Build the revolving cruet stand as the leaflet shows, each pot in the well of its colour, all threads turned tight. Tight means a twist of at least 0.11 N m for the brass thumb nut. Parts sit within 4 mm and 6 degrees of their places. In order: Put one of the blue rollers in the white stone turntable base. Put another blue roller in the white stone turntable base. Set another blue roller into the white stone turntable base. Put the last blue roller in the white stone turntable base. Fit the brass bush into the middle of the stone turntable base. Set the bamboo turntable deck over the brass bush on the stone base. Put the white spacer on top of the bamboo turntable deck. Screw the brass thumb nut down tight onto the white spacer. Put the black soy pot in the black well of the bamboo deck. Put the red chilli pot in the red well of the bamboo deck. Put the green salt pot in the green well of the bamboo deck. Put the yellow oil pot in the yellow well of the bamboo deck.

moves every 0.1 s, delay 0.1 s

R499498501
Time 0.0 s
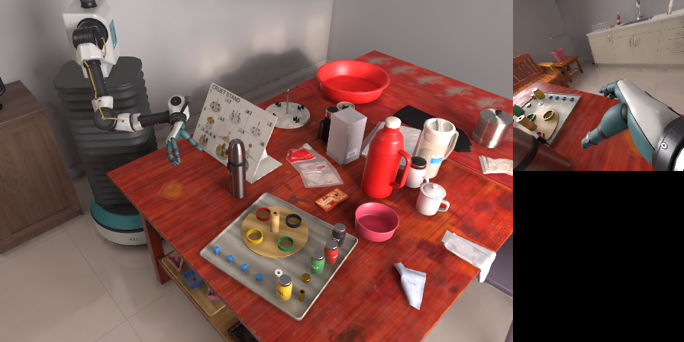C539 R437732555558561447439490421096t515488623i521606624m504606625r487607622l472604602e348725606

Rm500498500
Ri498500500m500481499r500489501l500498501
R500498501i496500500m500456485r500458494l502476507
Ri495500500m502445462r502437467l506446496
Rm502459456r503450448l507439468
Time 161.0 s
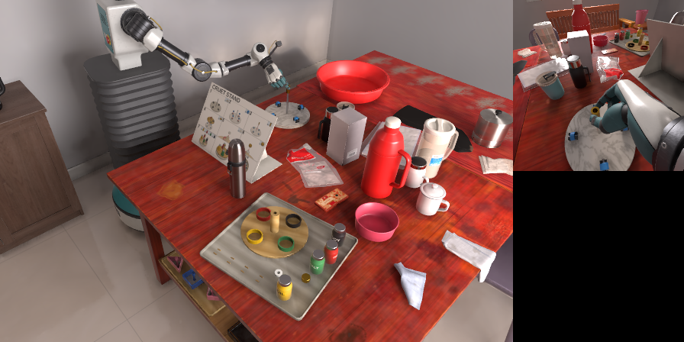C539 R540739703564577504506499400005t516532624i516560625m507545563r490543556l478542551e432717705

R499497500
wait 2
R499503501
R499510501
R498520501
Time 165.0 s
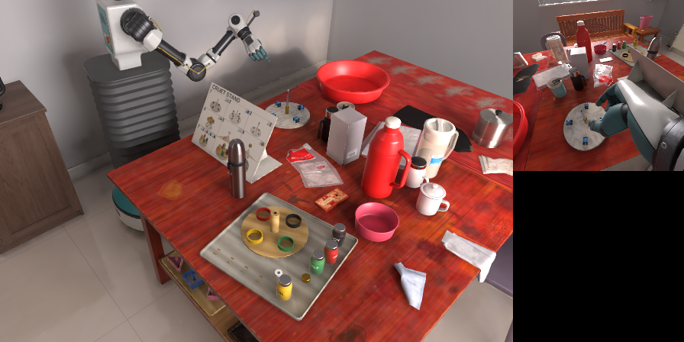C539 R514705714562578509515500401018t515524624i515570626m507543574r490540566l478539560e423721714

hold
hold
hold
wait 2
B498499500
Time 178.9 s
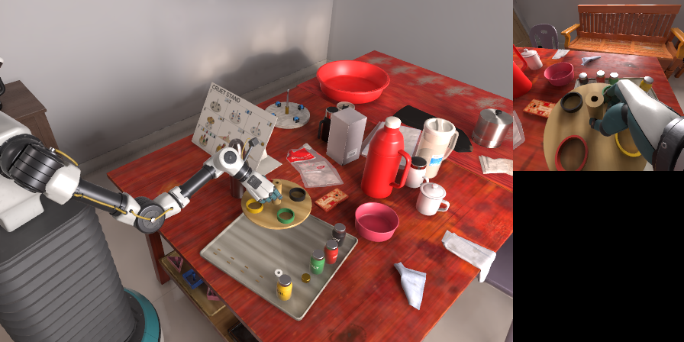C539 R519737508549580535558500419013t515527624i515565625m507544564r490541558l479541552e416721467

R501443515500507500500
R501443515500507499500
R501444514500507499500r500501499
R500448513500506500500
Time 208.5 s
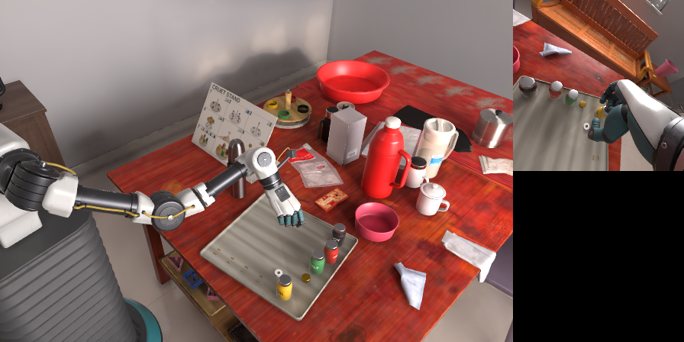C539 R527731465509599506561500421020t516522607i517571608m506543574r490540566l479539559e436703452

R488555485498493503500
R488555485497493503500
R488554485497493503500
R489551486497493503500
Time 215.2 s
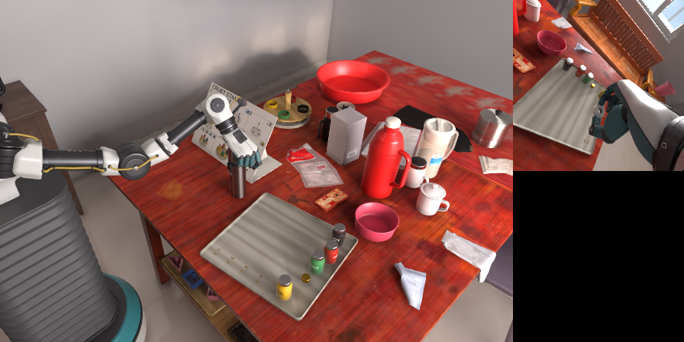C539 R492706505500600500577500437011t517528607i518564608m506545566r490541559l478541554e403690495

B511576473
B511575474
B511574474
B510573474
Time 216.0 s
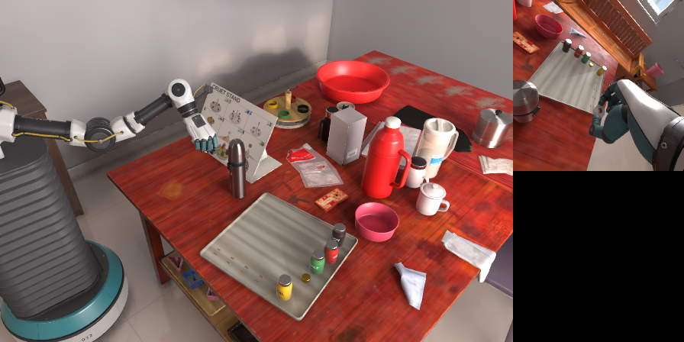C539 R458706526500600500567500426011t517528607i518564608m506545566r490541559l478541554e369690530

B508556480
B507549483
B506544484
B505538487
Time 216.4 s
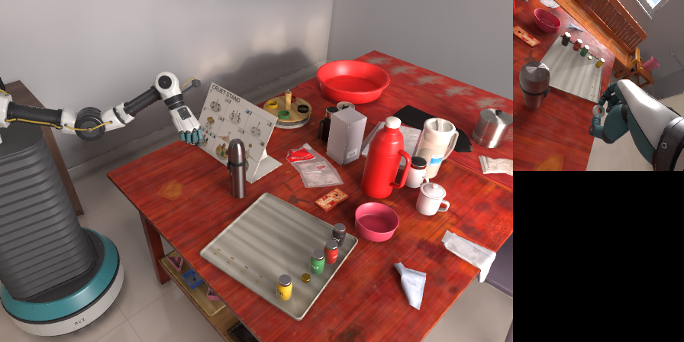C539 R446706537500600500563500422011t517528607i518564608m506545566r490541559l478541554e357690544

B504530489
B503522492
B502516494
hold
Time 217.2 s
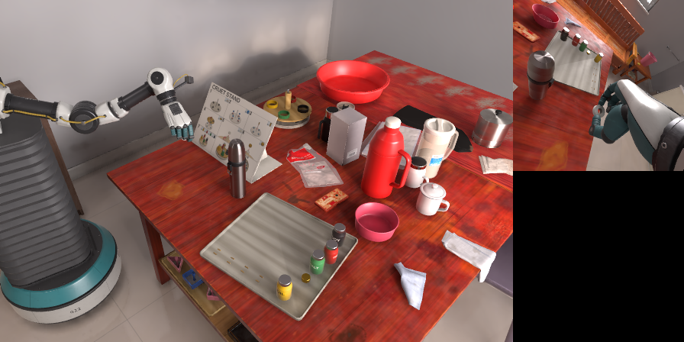C539 R438706542500600500560500420011t517528607i518564608m506545566r490541559l478541554e350690554

hold
hold
hold
hold
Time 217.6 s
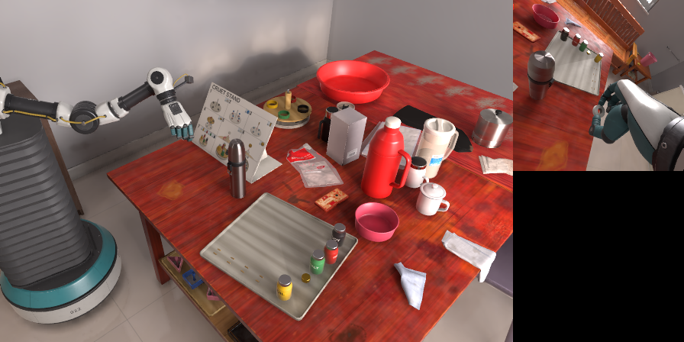C539 R438706543500600500560500420011t517528607i518564608m506545566r490541559l478541554e350690555

hold
B501500500
B504502500
B507503500
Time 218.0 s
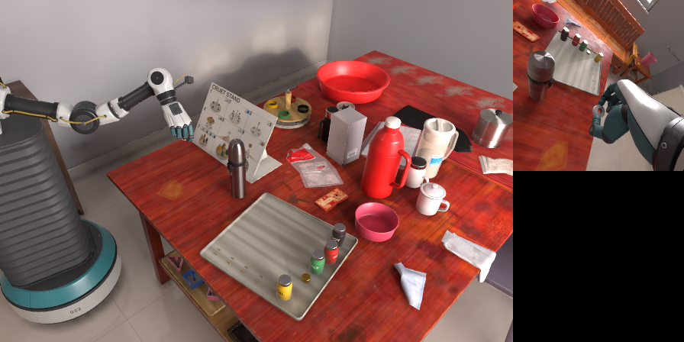C539 R438706543500600500560500420011t517528607i518564608m506545566r490541559l478541554e350690555

B511505500
B514506501
B518508501
B521510501
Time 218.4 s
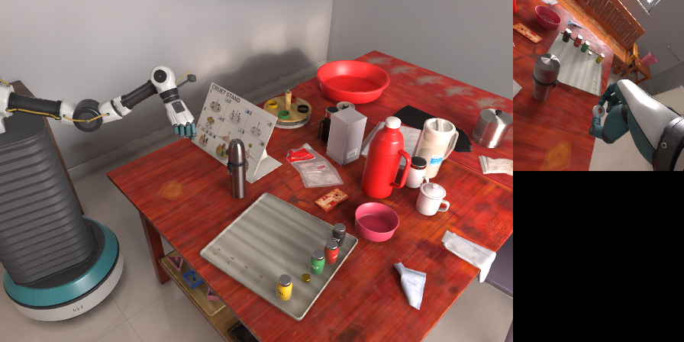C539 R441706548500600500560500420011t517528607i518564608m506545566r490541559l478541554e354690560

R498498501 B524511500
B527512501
B530514501
B533515501
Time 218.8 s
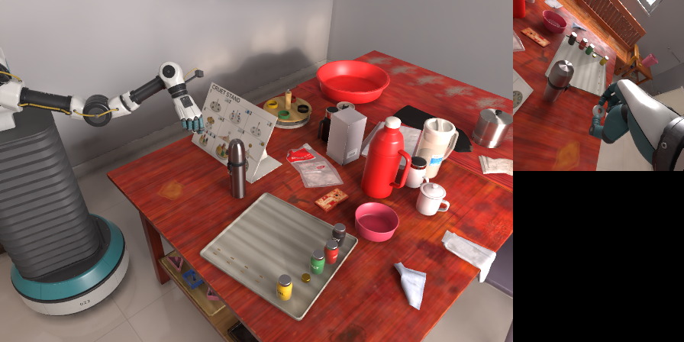C539 R447706556500600500560500420011t517528607i518564608m506545566r490541559l478541554e358690567

B536516501
B538517501
B541519501
R499498501 B542519501
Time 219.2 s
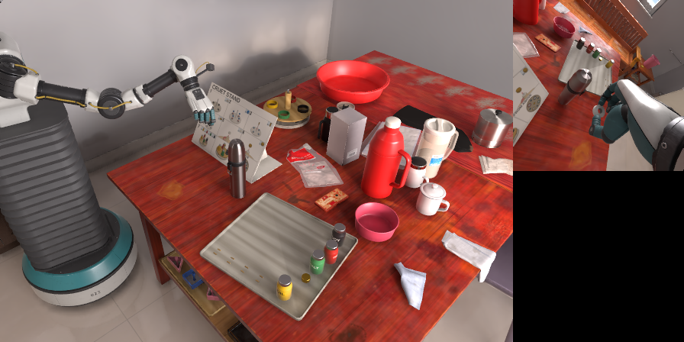C539 R456706570500600500560500420011t517528607i518564608m506545566r490541559l478541554e368690581

B544520502
B546521502
B548522502
B549523501
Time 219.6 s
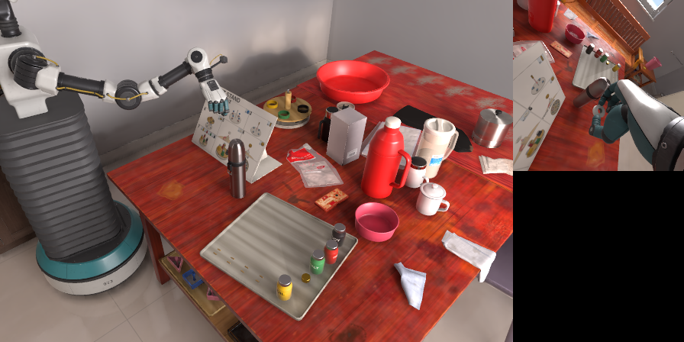C539 R468706587500600500560500420011t517528607i518564608m506545566r490541559l478541554e379690598

B551523501
B552523501
B552524502
B551524502
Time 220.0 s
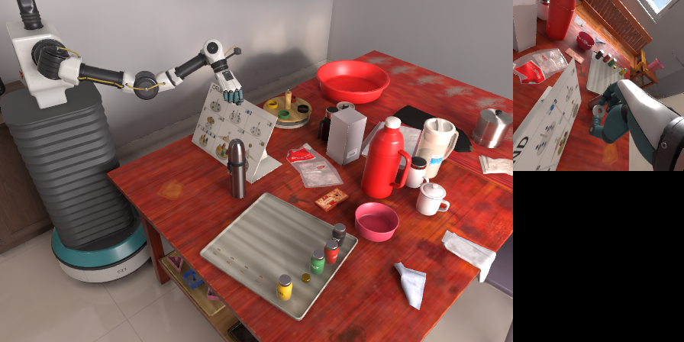C539 R481706606500600500561500420011t517528607i518564608m506545566r490541559l478541554e392690617

B552524502
B552523501
B551523501
B552524502
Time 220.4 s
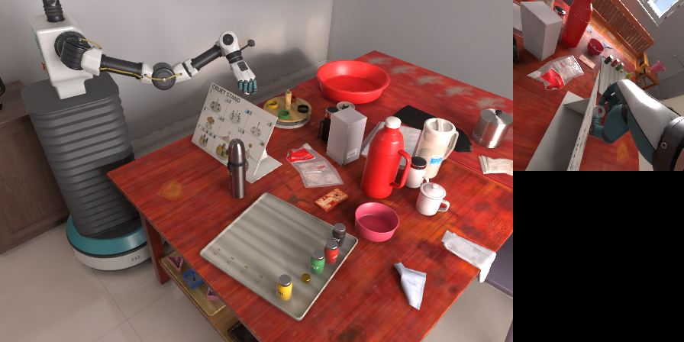C539 R494706627500600500561500421011t517528607i518564608m506545566r490541559l478541554e405690637

B551523502
B550523502
B549522501
B547522501
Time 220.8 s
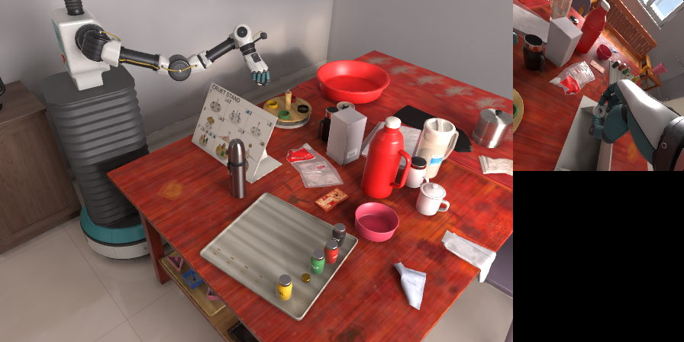C539 R507706647500600500561500421011t517528607i518564608m506545566r490541559l478541554e418690656

B545520501
B544520502
B542519502
B539518501
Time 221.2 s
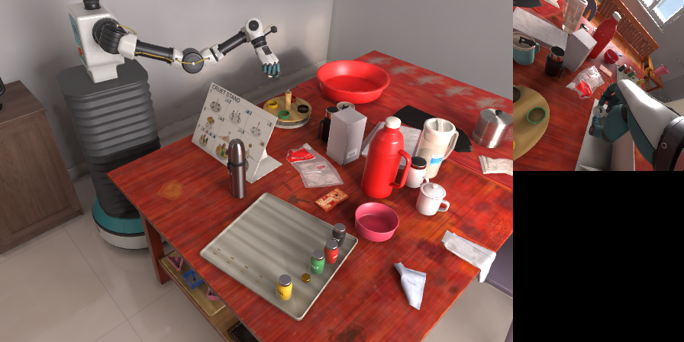C539 R519706665500600500562500421011t517528607i518564608m506545566r490541559l478541554e430690674

B536516501
B533515501
B531514501
B528513500
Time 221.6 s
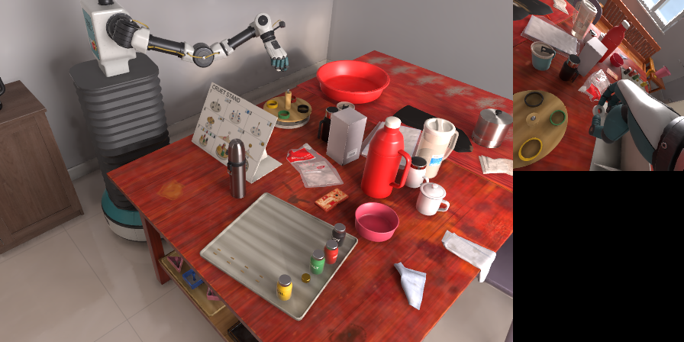C539 R528706680500600500562500422011t517528607i518564608m506545566r490541559l478541554e439690688

B525511501
B522510501
B519509501
B515507500
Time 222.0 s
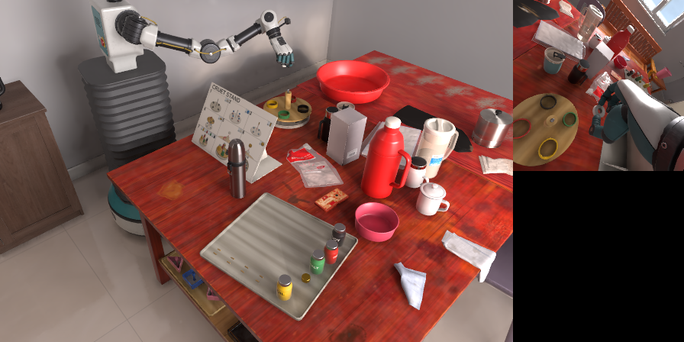C539 R535706690500600500562500422011t517528607i518564608m506545566r490541559l478541554e446690699

B511505500
B508504500
B505502500
hold
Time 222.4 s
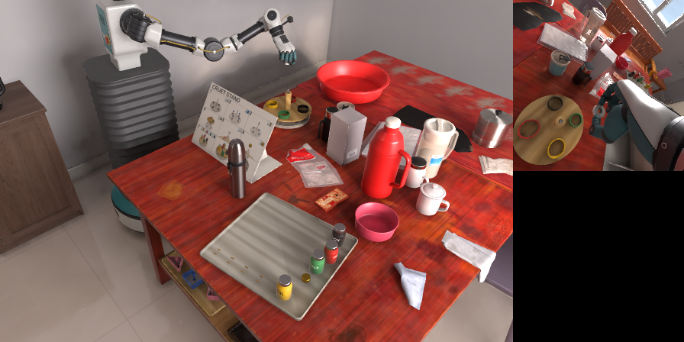C539 R538706695500600500562500422011t517528607i518564608m506545566r490541559l478541554e449690704

hold
hold
hold
hold
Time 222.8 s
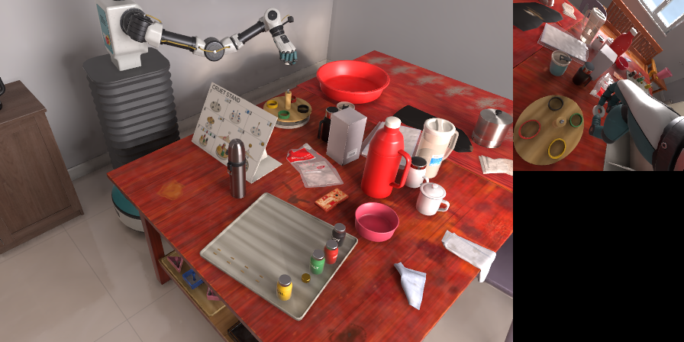C539 R538706695500600500562500422011t517528607i518564608m506545566r490541559l478541554e449690704

hold
hold
hold
R500512503500498500500
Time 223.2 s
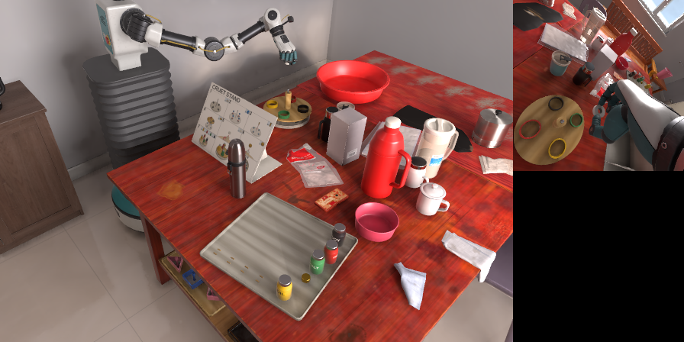C539 R538706695500600500562500422011t517528607i518564608m506545566r490541559l478541554e449690704

R501527507500496500500
R503544512500493501500
R504552514500492501500
R504556515500492501500t501501499m500499501
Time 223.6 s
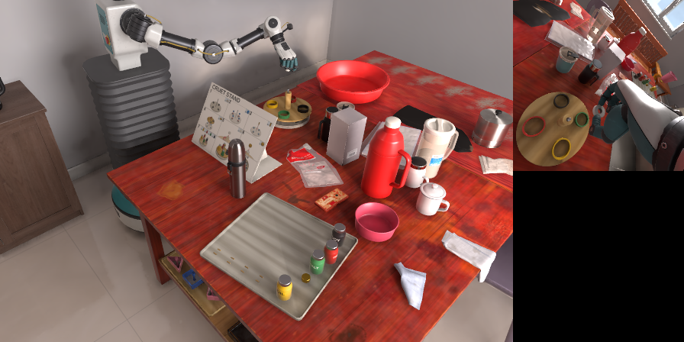C539 R540718698499600500567500426011t517528607i518564608m506545566r490541559l478541554e448694704

R504553513500493500500t501502499
R502541509500495500500t501503499i501495498m500500499r500501499
R500529505500497500500t500504498i501494497r500501498l500500499
R499514502m500501498l500500498
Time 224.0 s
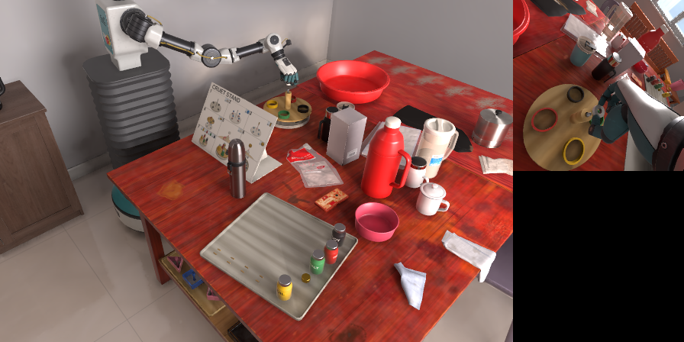C539 R541738703498600500573501432011t518528607i518564608m506544566r490542559l478541554e445699705

Rm500501498r500501498
R499498500500500499500t500503498i500496498
Rt500502499i500496499m500499500r500500501l501500500
Rm500499502r500499502l501500501
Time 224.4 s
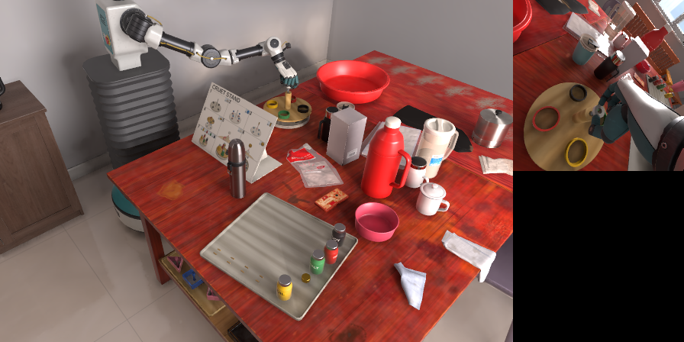C539 R542741703498600500574501432012t518528607i518564608m506545564r490543557l478541552e444700706

Rl501500502
Rm500500502
R498499500
R497502500500500501500
R497505500
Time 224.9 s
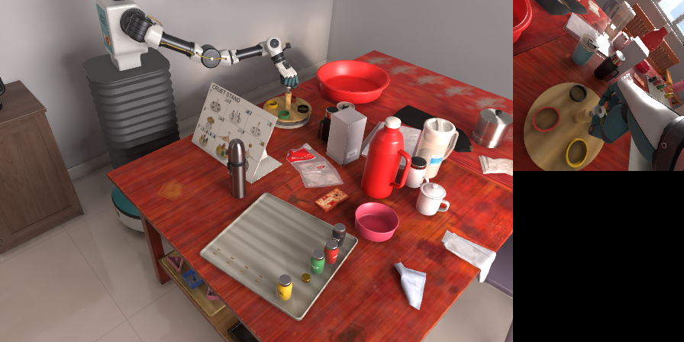C539 R542741703499600500574501432011t518528607i518564608m506544566r490542559l479541553e444700706

R497507500
R498507500
R498508500
R498507500
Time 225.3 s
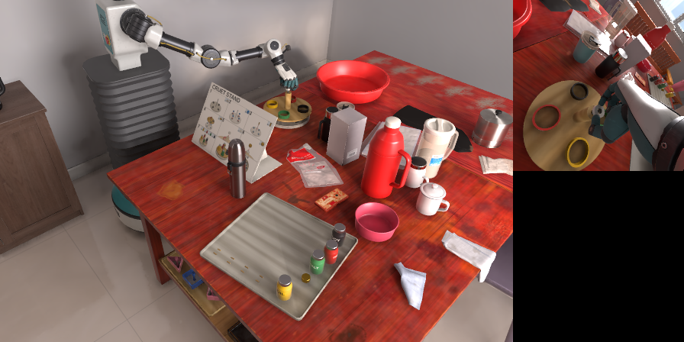C539 R541744703497600500574502432011t518528607i518564608m506544566r490542559l479541553e444700706

R498507501
R498506500
hold
hold
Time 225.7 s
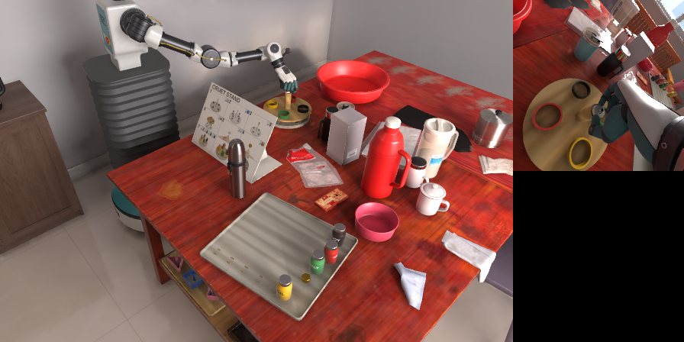C539 R541748703497600500574502432011t518528607i518564608m506544566r490542559l479541553e444700706

hold
Rt499501499i500498499
Rt499500500i500499500
Rt500498500i500502500
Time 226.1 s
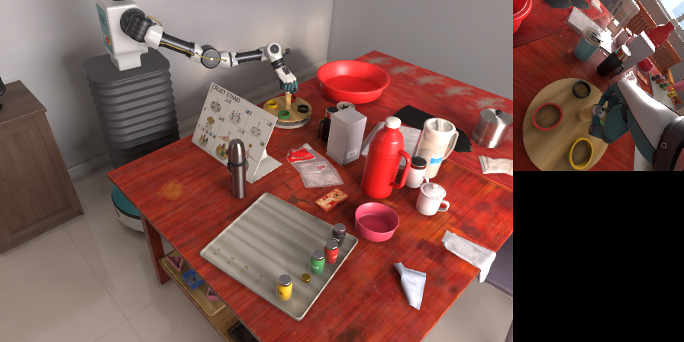C539 R541748703498600500574502432011t518528607i518564608m506544566r490542559l479541553e444700706

R498496500t500495501i499504500
R498490500t500493501i499508500m500500502r500500502l500499501
R498482500t499496499m500499505r500498503l500498503
R498478500i500503500m500500505r500498504
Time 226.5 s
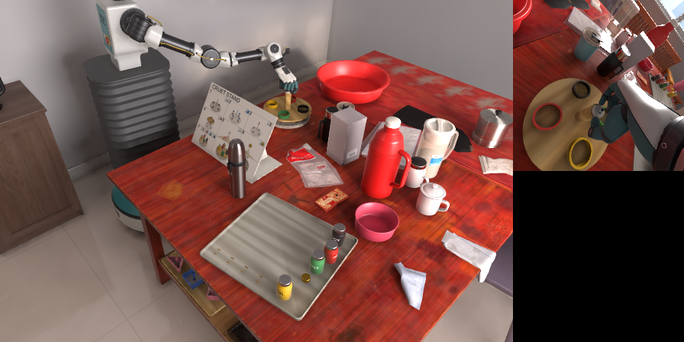C539 R541747703497600500574502432018t518523608i517568608m506544567r490542559l479541554e444701706

R498480500t499501499m500500505r500498503l501499503
R498487501r500500502l500500502
Rr500500502l500500502
Rm500500501r500500502l500500502
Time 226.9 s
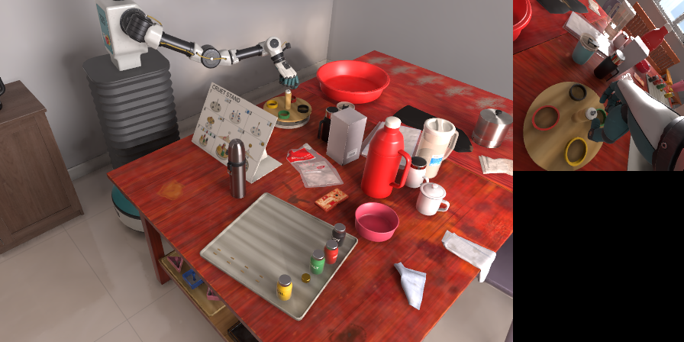C539 R541741703498600500574501432021t517522607i517572608m506544573r490540563l479539557e444700705

Rr500500502
hold
Rt500500501i500501502m500500501
Rt501495508i500508510m499501512
Rt502483516i501521516m498514534
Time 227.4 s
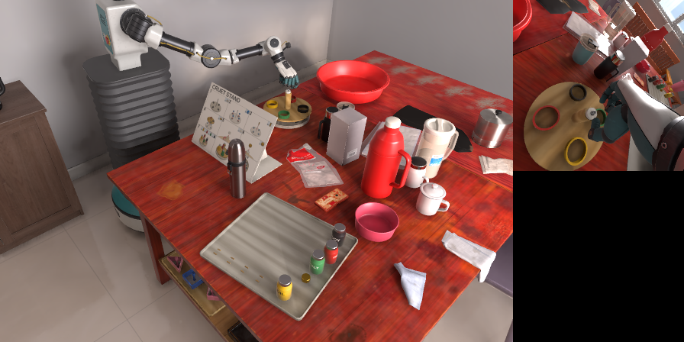C539 R541741703498600500574502432021t517522607i517572609m506544574r490540566l479539559e444700706

Rt499472515i504527513m499544547
Rt500472507i505523505m501557536
Rt498483501i506511500m502547515
Rt498492499i504504499m502524502
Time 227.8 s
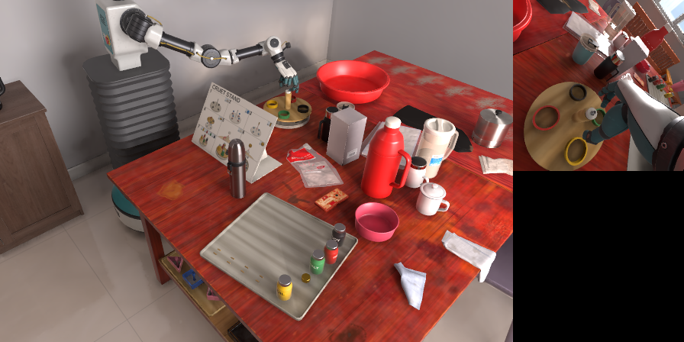C539 R541741703498600500574502432081t517496624i520601625m505582624r490540566l479539559e444700706

hold
hold
R499487495t500513501i500485501m500489499
R500474491500499500500t500511501i500484501
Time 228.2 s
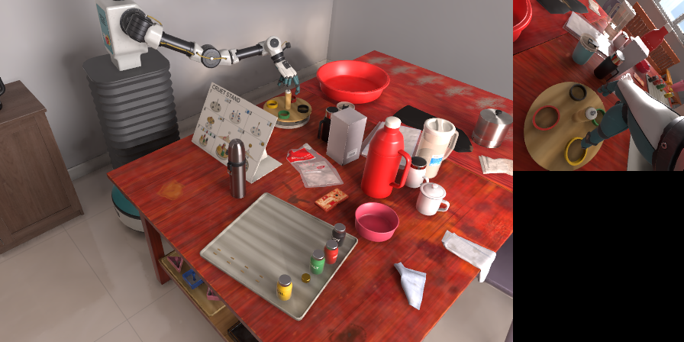C539 R541741703498600500574502432096t515488623i524605624m507606626r490540566l479539559e444700706

R502460485500498499500t500514501i500487501m500489500
R502453483500498499500t500512500i500489500m500488500
R502448480500498499500t500513500i500488500m500488500
R502447481500498499500t500512500i500490500m500488500
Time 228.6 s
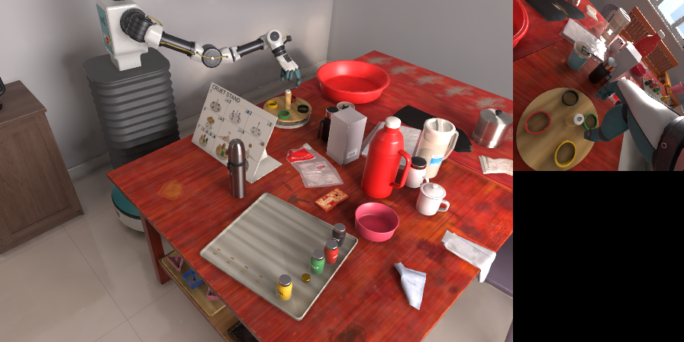C539 R542728698498600499575501434070t515504625i524587626m507591625r490540566l479539559e446698702

R502449481500498499500t500511500m500488500
R501454484500498499500t500503500i500495500m500495500
R500463487t500502500m500495500
R500473491500499500500t500499500i500499500m499500500
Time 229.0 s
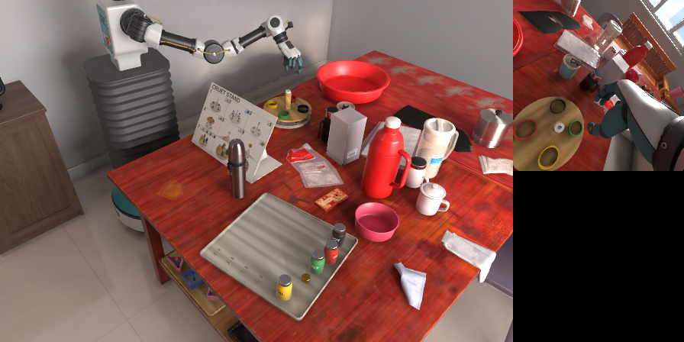C539 R544709691500600500577500436045t515517625i524577626m507576625r490540566l479539559e450691699

R500485495t500504499i500498499m500497499
Rt500503500i500499500m500498500
Rt500503500i500497500
Rt500499500i500501500m500501500
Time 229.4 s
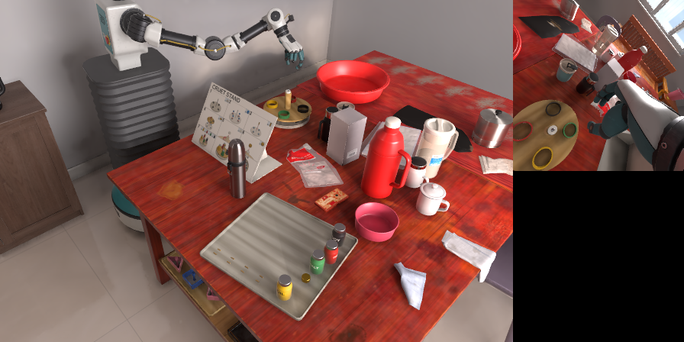C539 R544702688499600500577500436040t515519624i524574625m506574625r490540566l479539559e452687698

Rt499500500i500501500m500500501
Ri500501500m500500501 B499500500
Rt500501500m500499500 B496498500
B492496500
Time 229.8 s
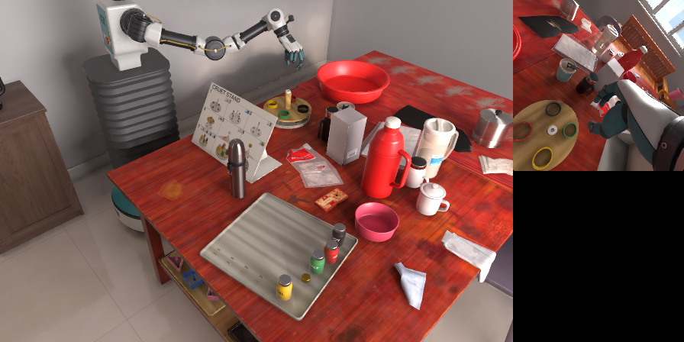C539 R544703688499600500577500436040t515519624i524574625m506574626r490540566l479539559e451687697

B488494499
B483492499
B479491499
B475489499
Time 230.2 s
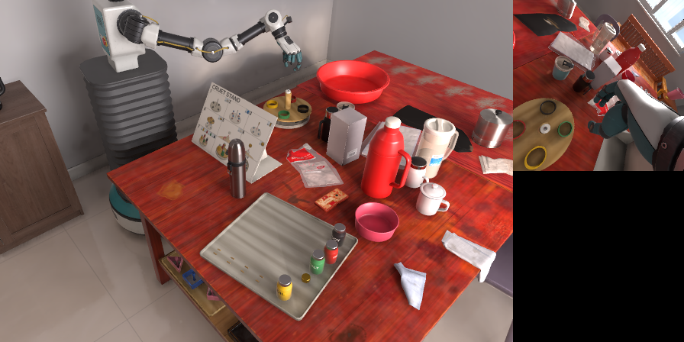C539 R541703682499600500577500436039t515520624i524574625m506573625r490540566l479539559e449687693

B471487498
B468485498
B464483498
B461482497
